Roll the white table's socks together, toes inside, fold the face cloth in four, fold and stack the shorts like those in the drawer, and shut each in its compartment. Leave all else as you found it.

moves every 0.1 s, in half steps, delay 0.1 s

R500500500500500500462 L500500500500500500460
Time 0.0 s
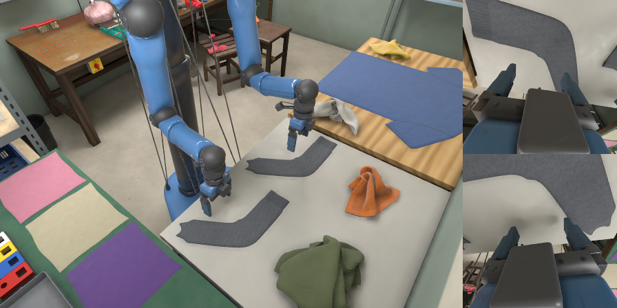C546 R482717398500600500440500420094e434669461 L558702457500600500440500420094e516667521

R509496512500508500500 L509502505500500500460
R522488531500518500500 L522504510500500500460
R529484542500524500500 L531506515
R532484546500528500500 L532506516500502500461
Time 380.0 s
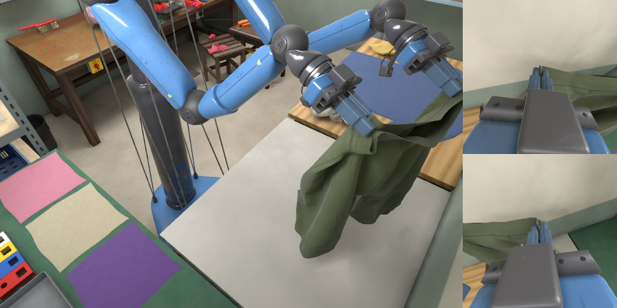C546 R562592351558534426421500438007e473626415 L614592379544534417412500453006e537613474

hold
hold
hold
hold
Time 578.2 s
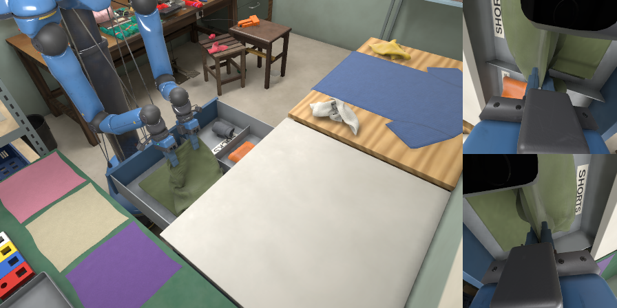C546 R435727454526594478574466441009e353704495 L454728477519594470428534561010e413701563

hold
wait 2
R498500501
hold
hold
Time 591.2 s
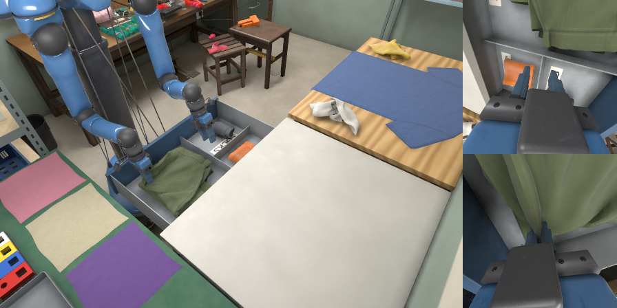C546 R405751451516598486576479439009e332705506 L469729487524595479431532565040e416701565

L499520411500530493500
L497518412498530494500
L499518414498528494500
L499518414497528492500
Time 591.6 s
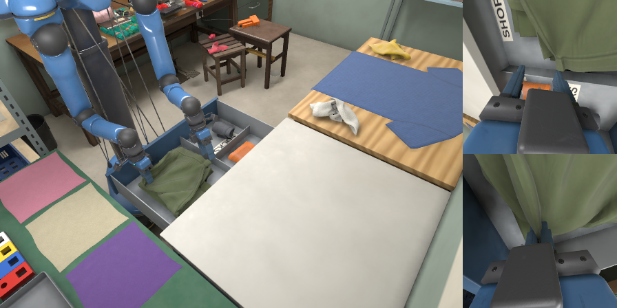C546 R405751451516598487577479439009e332705506 L469733468523594473449535579060e419697554

L497518412497530492500
L497518412500530493500
L498518420500528493500
L499510451498518497500
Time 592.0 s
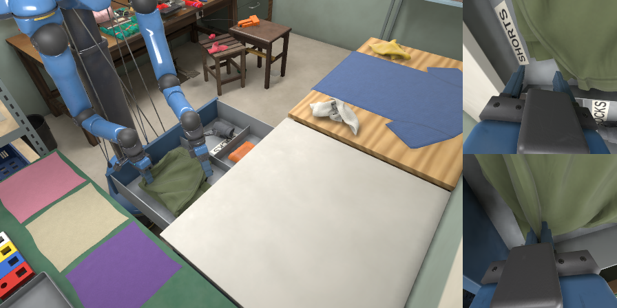C546 R405751451516598486576479439009e332705506 L468737449522592468470538588060e423690542

L500502483
hold
hold
R500502500 L500500500
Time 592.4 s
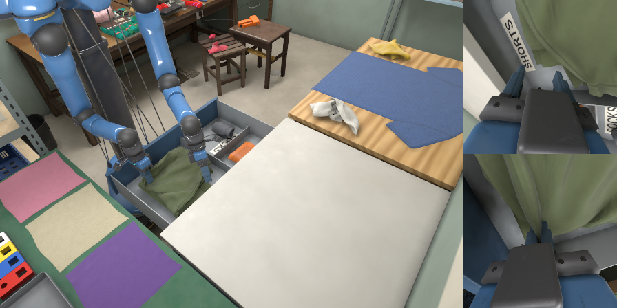C546 R405751451516598486577479439009e332705506 L468738445521592466475539589060e424687538

R503502500 L504500502 B500500499
R504502502501500502500 L506500505500498500500 B500500497
R508502504501498502500 L507500510 B500500495
R511502504 L511500512502496499500 B500500493
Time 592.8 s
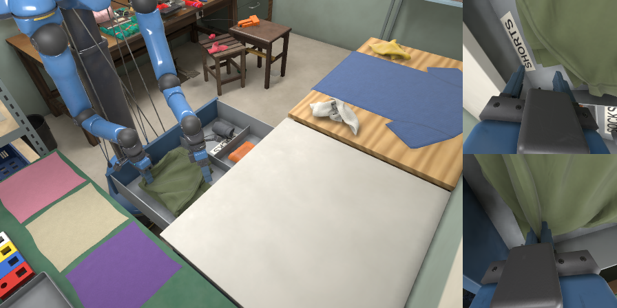C546 R405751451516598487576479439009e332705506 L469738445521592466474539588060e424687538

R513502508501496502500 L514500515 B500500491
R516502508501494502500 L518500517500496500500 B500500489
R520504510501494502500 L522502521500494500500 B500500487
R523504513498494501500 L523500525500494500500 B500500485
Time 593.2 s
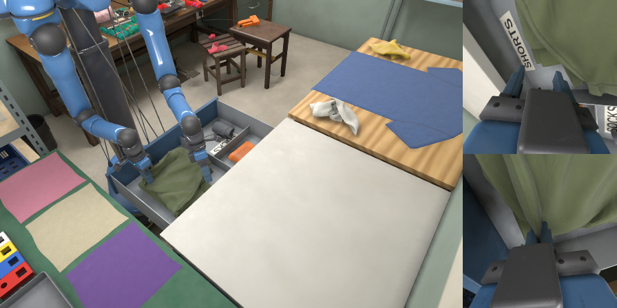C546 R405751451515598487577480439009e332705505 L469738445521592466474539589060e424688538

R526502513498494501500 L524500527500494500500 B500500484
R527502514501494502500 L527500530500492500500 B500500483
R529502515501492502500 L530500529500492500500 B500500481
R532502515500492500500 L532500531500492500500 B500500480
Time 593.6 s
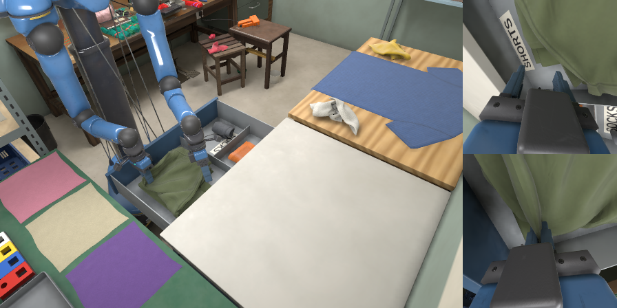C546 R405751451515598487577480439009e332705504 L469738445521592466474539588060e424690538

R533502516500492500500 L532500536500492500500 B500500479
R535502517501490501500 L534500537500490500500 B500500478
R534502518501490501500 L535500536500490500500 B500500477
R535504518500490500500 L535500538500490500500 B500500477
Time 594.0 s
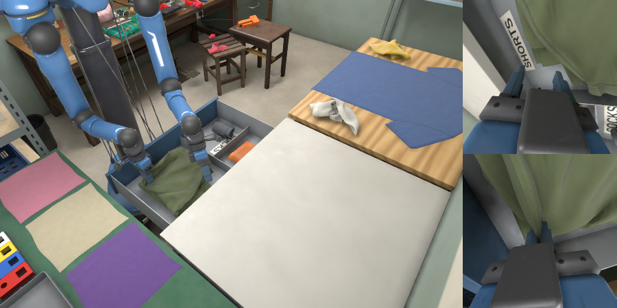C546 R405751451515598487577480439009e331705504 L469738445521592466474539588060e425693538

R536502518500490500500 L536500538500490500500 B500500477
R536502517501492501500 L535500538501490499500 B500500477
R536502519501492501500 L536500538501492499500 B500500477
R537502519500490500500 L537500537500492500500 B500500477
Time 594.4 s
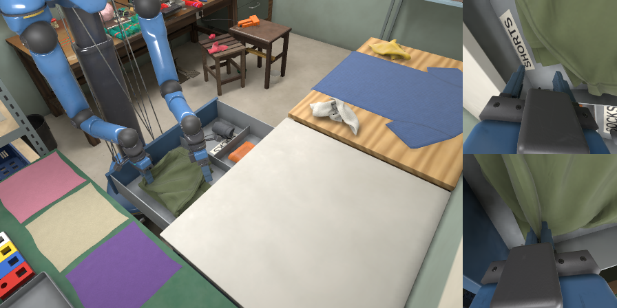C546 R405751451515598487576480439009e331705503 L469738445522592466474539588060e425695538

R536504517500490500500 L534502537500490500500 B500500478
R535502518500490500500 L534500535500490500500 B500500478
R532502517502492501500 L531500535500492500500 B500500479
R531502516502492501500 L530500533500492500500 B500500480
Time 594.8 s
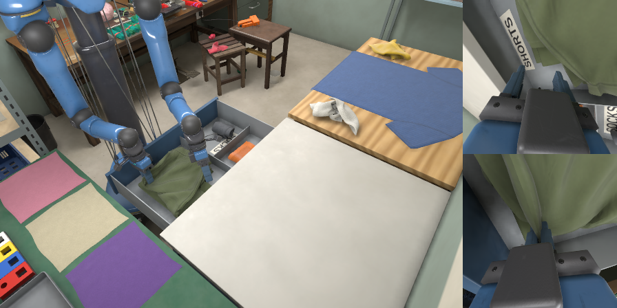C546 R405751451515598487577480439009e331705503 L469738445522591466474539588060e425697538

R531502515500492500500 L529500531500492500500 B500500482
R527502514500492500500 L526500528500494500500 B500500483
R525502512500494500500 L524500526500494500500 B500500484
R524502511502494501500 L523500523501494498500 B500500485
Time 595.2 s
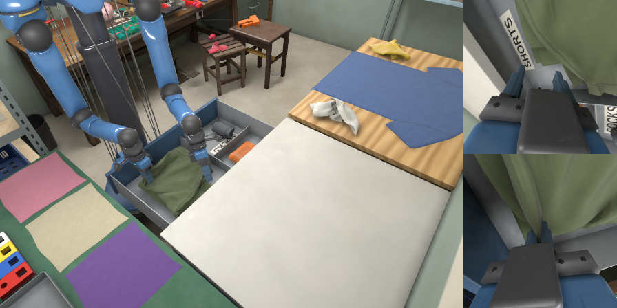C546 R405751451515598487577480439009e331705503 L469738446521591466474539588060e424698538

R521502511502494501500 L520500520503494499500 B500500487
R518504509500496500500 L515500517502496501500 B500500489
R515502507500496500500 L513500513500496500500 B500500491
R510502506 L510500511 B500500493
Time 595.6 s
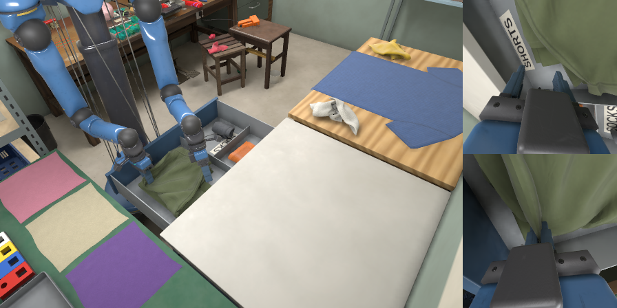C546 R405751451516598487577480439009e331704503 L469738445521592466474538589060e424699537

R509504505 L508500507500498500500 B500500495
L504500505
hold
R502502501
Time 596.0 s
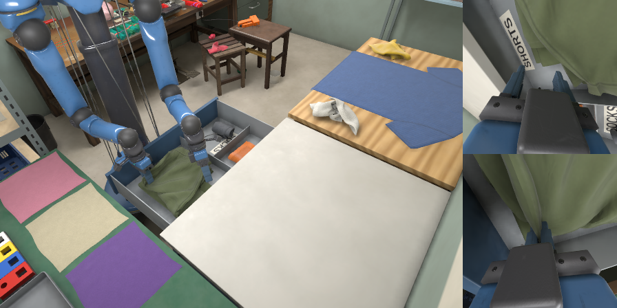C546 R405751451516598487576480439009e330704503 L469738445522592466474539589060e424699537

L501500498
hold
hold
R500500500
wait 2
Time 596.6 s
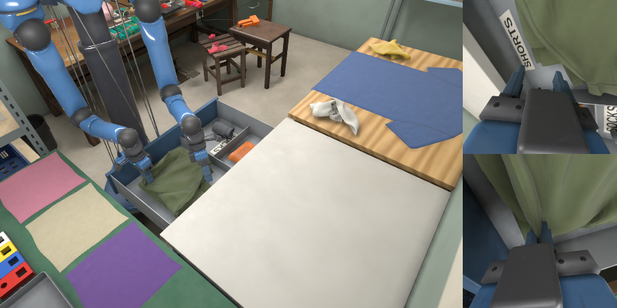C546 R405751451516598487576480439009e330704503 L469738445522592466474539589060e424699537

L500502500
Re499486502 Le499486502
Re497472501 Le498474503
R500504500e496468502 Le497468505
Re497468501 Le498470503
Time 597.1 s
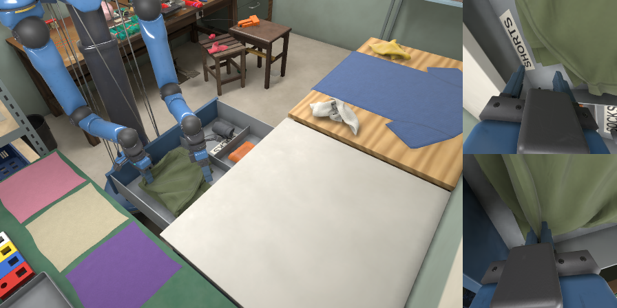C546 R405751451516598487576480439009e330701503 L469738445522592466474539589060e424696537

R500502500e499470502 L500500500e498472503
Re499476502 Le499478502
R500500500 L500498500
R500500500
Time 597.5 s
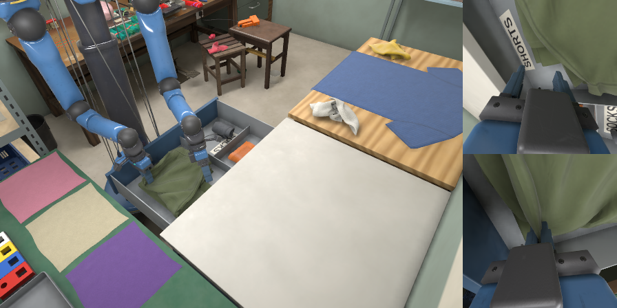C546 R405751451516598487576480439009e330695504 L469738445522592466474539589060e424690538

L500500500
hold
hold
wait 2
R500500500501500498500 L486498487503510495500
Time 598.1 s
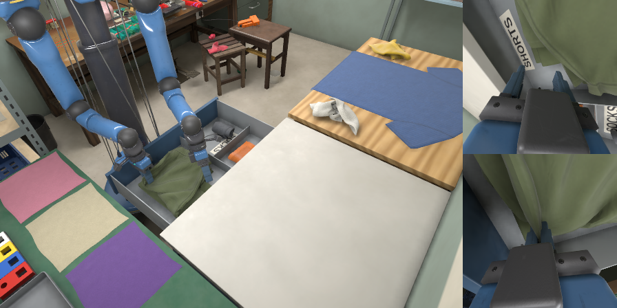C546 R405751451516598487576480439009e330695504 L469738445522592466474539589060e424690538

R500500500504500498500 L474496473508522491500
R500500500504500498500 L471496467508526491500
R500500500504500498500 L473496468508524491500
R500498500504500498500 L472496469509524489500
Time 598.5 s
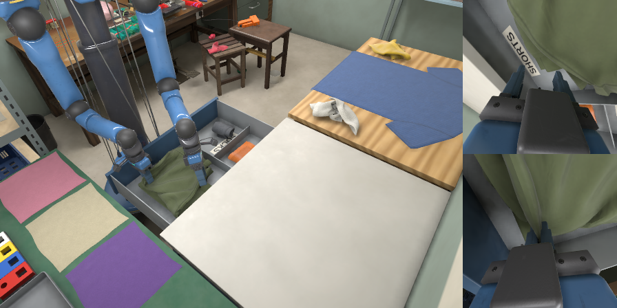C546 R405751451518598489576479438009e330695504 L464738440522592468490535593060e423689534

R500498500504500498500 L472494469509526489500
R500498500505502499500 L472496469508526491500
R500500500505502499500 L472496469508524491500
R500500500504500498500 L472496469508524491500
